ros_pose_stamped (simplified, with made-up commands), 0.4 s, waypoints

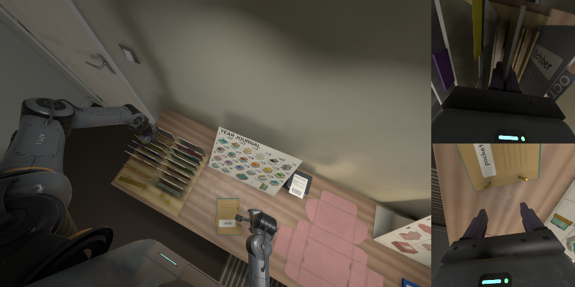R 245 -156 100, -2 4 -100, 88 47 0, 71. L 364 528 91, 0 0 -100, 100 4 0, 8. Base. Head 29 68. Camera 210 27 981, 33 18 -93, 48 -88 0
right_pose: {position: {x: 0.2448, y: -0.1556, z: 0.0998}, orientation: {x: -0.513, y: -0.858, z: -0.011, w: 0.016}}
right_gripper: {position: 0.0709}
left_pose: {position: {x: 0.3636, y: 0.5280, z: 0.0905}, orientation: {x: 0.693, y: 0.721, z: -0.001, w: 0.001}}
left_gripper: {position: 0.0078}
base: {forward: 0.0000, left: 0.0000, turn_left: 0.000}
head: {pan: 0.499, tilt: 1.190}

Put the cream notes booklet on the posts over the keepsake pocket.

left_pose: {position: {x: 0.3637, y: 0.5276, z: 0.1343}, orientation: {x: 0.693, y: 0.721, z: -0.002, w: 0.002}}
left_gripper: {position: 0.0050}
base: {forward: 0.0000, left: -0.0002, turn_left: 0.000}
